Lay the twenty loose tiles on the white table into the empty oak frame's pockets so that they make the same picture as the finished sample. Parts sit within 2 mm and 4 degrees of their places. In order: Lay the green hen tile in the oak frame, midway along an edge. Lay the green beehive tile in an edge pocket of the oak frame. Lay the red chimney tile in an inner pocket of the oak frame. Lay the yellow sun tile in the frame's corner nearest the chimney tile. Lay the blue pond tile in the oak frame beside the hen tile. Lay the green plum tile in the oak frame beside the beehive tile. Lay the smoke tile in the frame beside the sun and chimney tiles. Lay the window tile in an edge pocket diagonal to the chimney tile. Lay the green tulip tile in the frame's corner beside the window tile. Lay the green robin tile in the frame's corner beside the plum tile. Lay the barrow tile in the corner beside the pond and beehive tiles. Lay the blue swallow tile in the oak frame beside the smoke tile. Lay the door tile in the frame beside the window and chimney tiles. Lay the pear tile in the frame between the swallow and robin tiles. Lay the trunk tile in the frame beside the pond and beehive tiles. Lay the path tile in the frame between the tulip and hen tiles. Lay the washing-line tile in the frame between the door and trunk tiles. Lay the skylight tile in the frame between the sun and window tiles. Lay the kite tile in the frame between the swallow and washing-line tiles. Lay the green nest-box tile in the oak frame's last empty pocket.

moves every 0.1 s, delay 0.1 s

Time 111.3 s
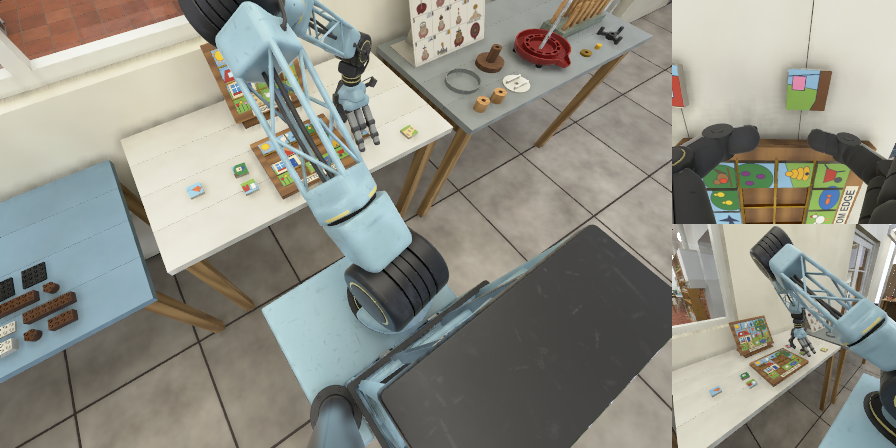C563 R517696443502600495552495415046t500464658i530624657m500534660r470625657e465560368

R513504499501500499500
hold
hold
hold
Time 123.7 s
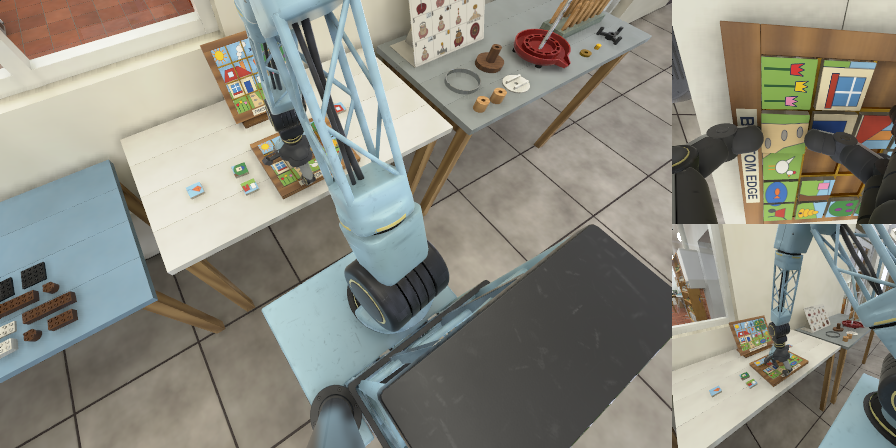C563 R472699396501599510447492585039t500468658i530612666m500531660r470613666e486526342

R501501501498500503500t500499501m500500499
R500500500499500502500t500499500m500500499
Rt500497500i500502499m500502500r500501499
Rt500496500i500507495m500504501r500506495
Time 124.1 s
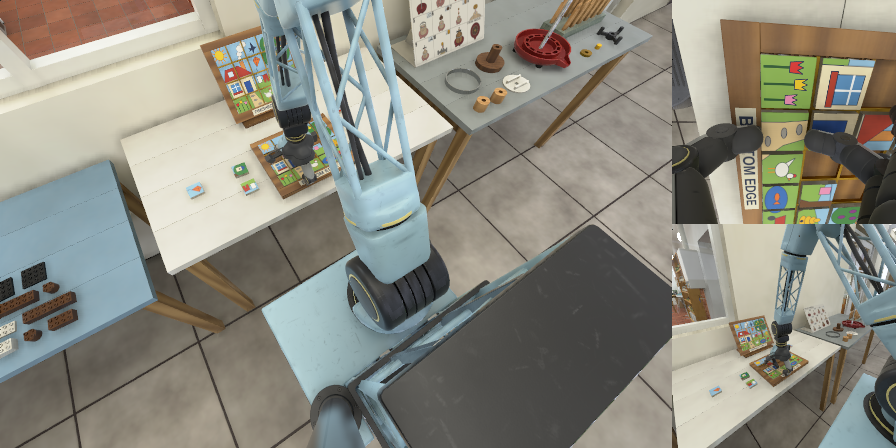C563 R472700397498600508447492585040t500467658i530612666m500530659r470613666e490526345

Ri500509494r500509493
Ri500508494m500502500
R500497500i500505496r500505496
R499493500i500503497r500504497e498496493
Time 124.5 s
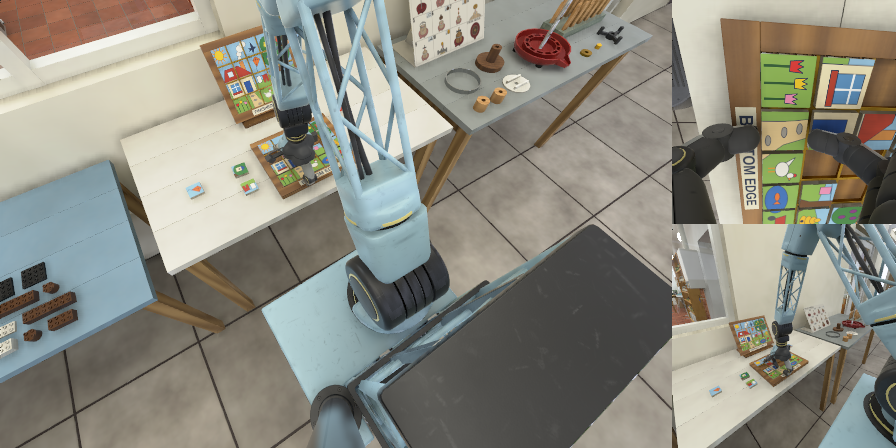C563 R472699397497600508447492585047t500464658i530622659m500534660r470621659e491526345

R497490499
R490489496
R471489491499501500500
R451491486498501500500
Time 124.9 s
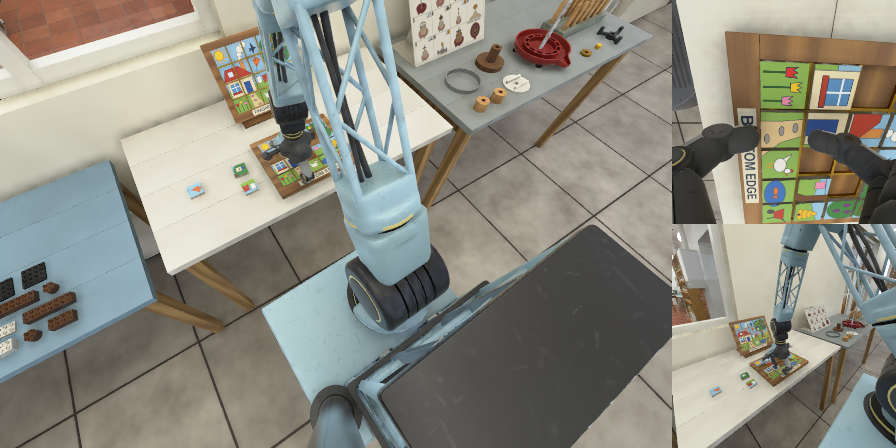C563 R467695395497600508448492585047t500464658i530624657m500534660r470624657e488524339

R440497483498501499500
R439502483498500499500
R442506483498500500500
R447508484498501500500
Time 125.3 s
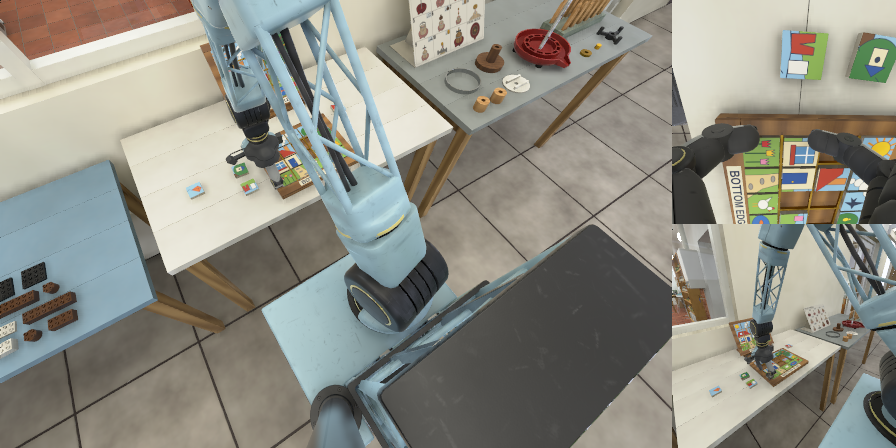C563 R442695388498600505449495586047t500464658i530624657m500534660r470624657e474527334

R460507488
R474506492499500501500
R489503497
hold
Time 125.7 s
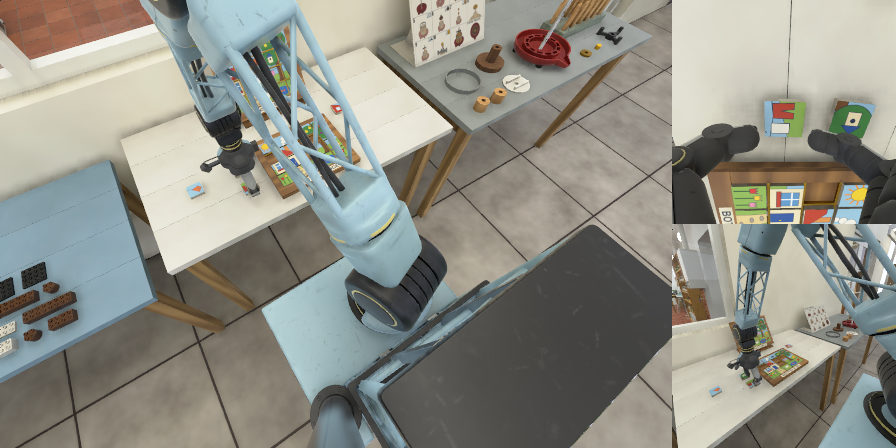C563 R430698385498600504449496586047t500464658i530624657m500534660r470624657e467530332

R500500500
hold
R500501500
R500506500
R500512500
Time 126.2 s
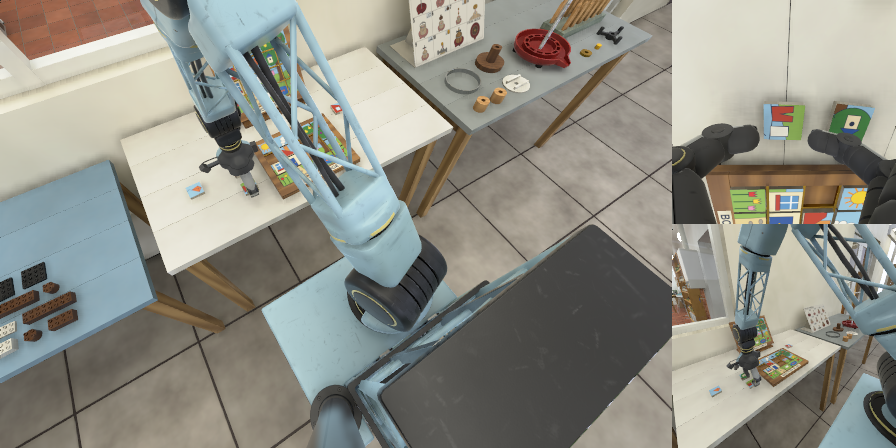C563 R430698385498600504449496586047t500464658i530624657m500534660r470624657e467531333

R500514500
R500512500t500501500m500498500
R500508500t500504500m500495500
R500505500
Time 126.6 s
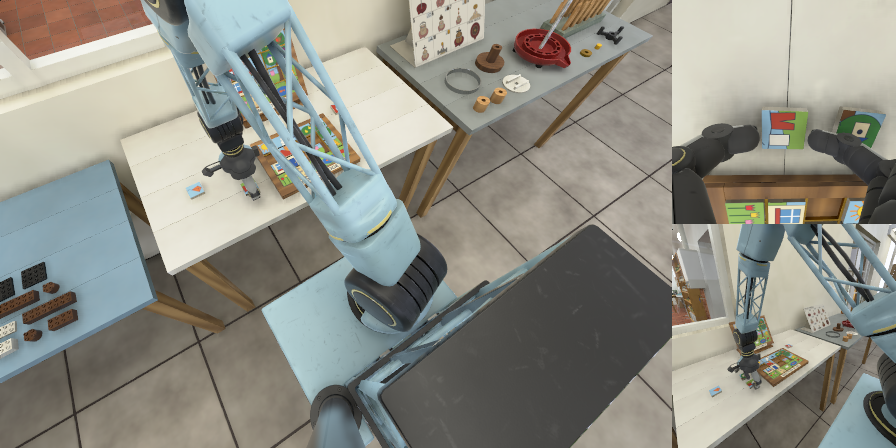C563 R430703385498600503449496586046t500464658i530624657m500533660r470624657e464534336

Rm500495500
Rt500505500m500500501
Rt500502499i500499501m500498499r500499501
Rt500503499i500494505m500495498r500493506
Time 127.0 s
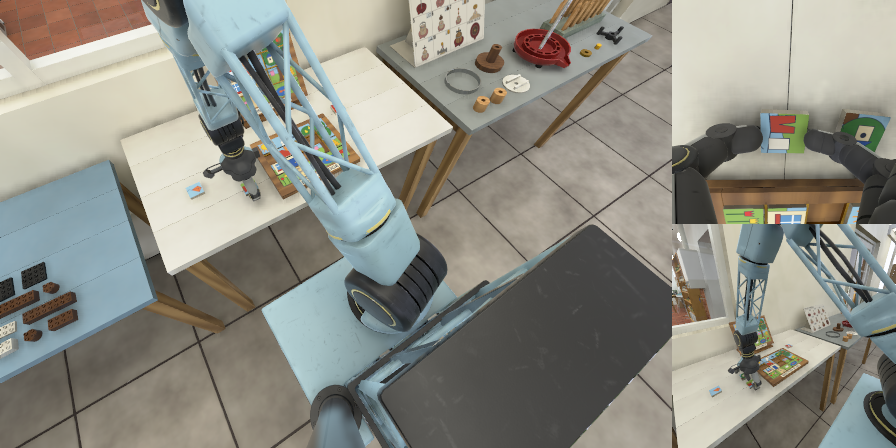C563 R430704385498600504449496586039t500468658i530624657m500530660r470624657e464534336

R500500500i500493506
R500495500i500492506r500492506
R500489500t500502499i500492506m500496499r500492506
R502483501500503500500i500492506r500492505
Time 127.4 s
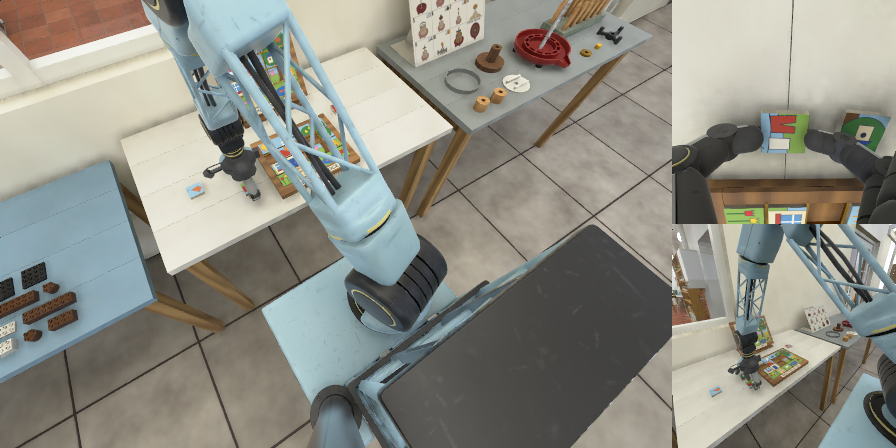C563 R430703385498600503449496586039t500468658i530618662m500530660r470617663e464534336

R505481503500509500500i500494504r500494504
R513481508501525499500m500497499
R521484514501541498500i500499500r500500501
R525491517501549498500i500501499r500501499
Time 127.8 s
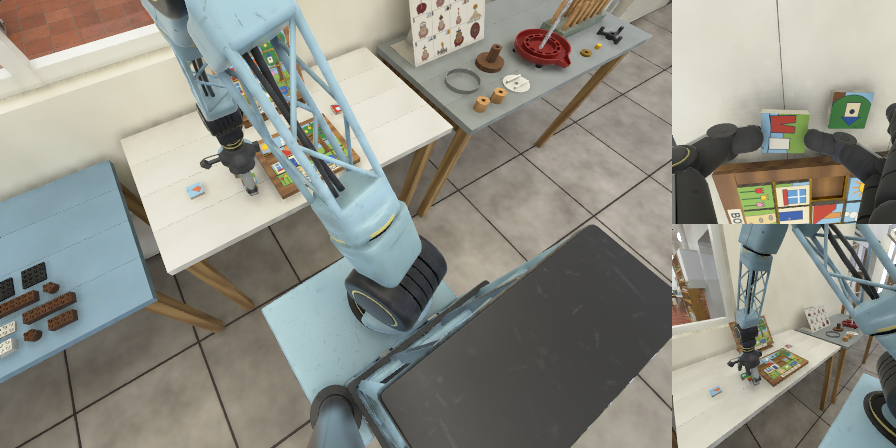C563 R432696386498600505465495593039t500468658i530610668m500530660r470610668e466530330

R526497518501550498500i500502499r500501499
R526500518501550497500r500501499
R526501518500550497500i500501499r500502499
R526501518500550497500i500501500e477515497
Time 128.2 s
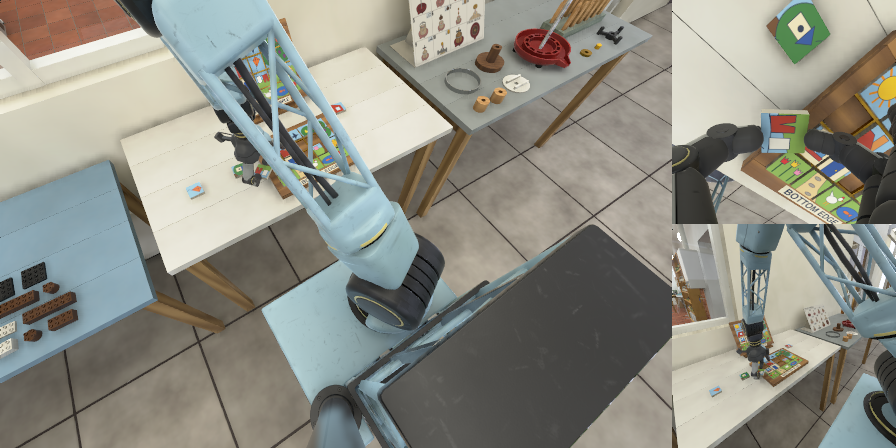C563 R443694393504600504536494593039t500468658i530611667m500530660r470611668e461531326

R526501518500550497500e477517499
R525500518500550498500e480518504
R526500518499550498500
R527500519498550498500i500501499r500501499
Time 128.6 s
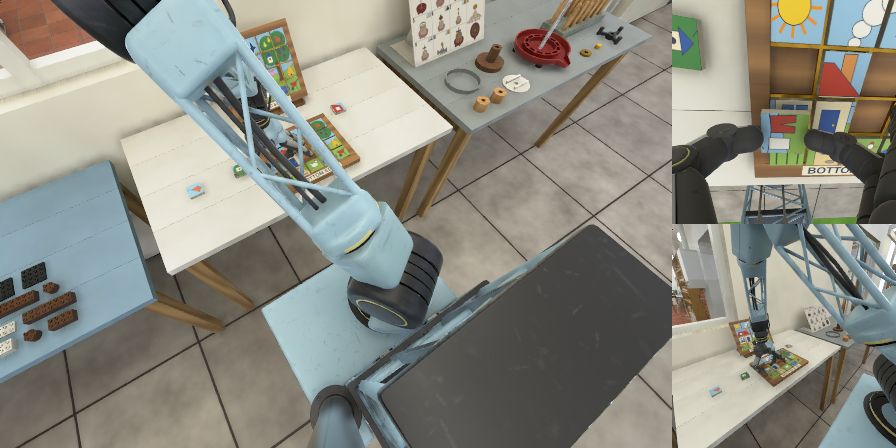C563 R454694401509600499589493544039t500468658i530613667m500530660r470612667e452538326

R527501518498550498500
R527500519498550499500
R527500518498549499500
R527501518498548500500
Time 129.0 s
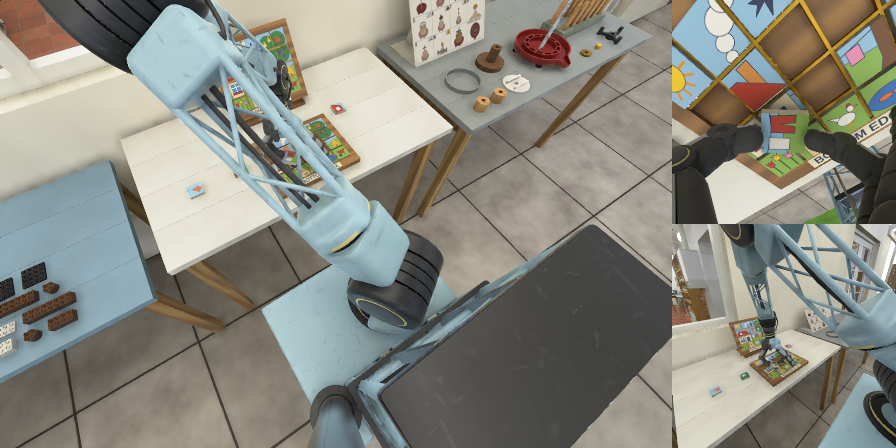C563 R467694409505599489592491463039t500468658i530614666m500530660r470613666e447547335

R525501516498545500500
R520501512498534500500e499512516
R512501508499521500500e498509509
R505501504500510500500
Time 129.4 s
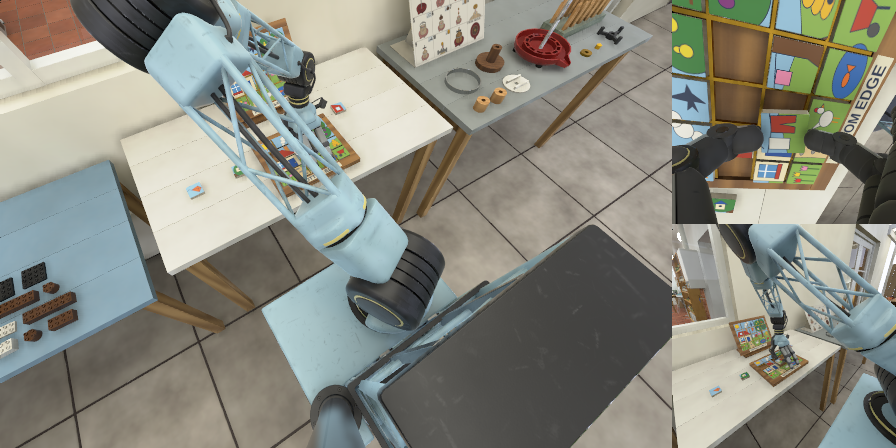C563 R475694414498599485560489421039t500468658i530614666m500530660r470613666e447551341

hold
hold
hold
R500504499
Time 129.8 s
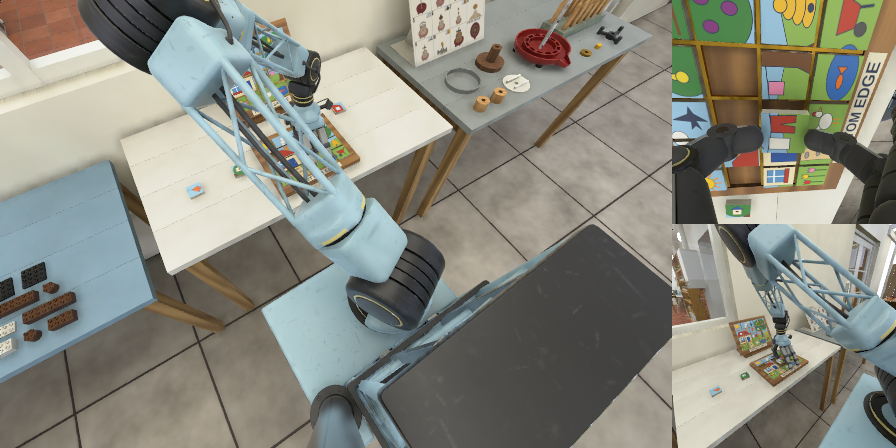C563 R477694415497599486553489416039t500468658i530614666m500530660r470613666e447552342

R501507499
R501509500
R500508500
R500506500
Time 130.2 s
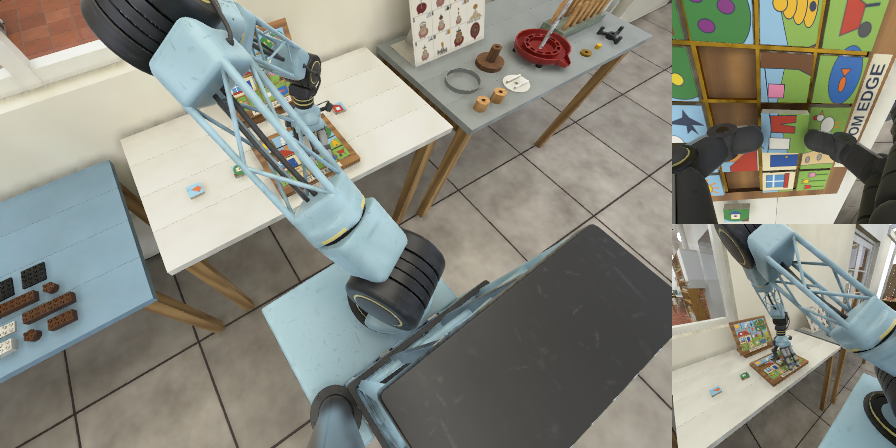C563 R477697415497599486553489416039t500468658i530614666m500530660r470613666e446554344

R500504500
R501501501
R501500502501500499500
R500501502502500497500
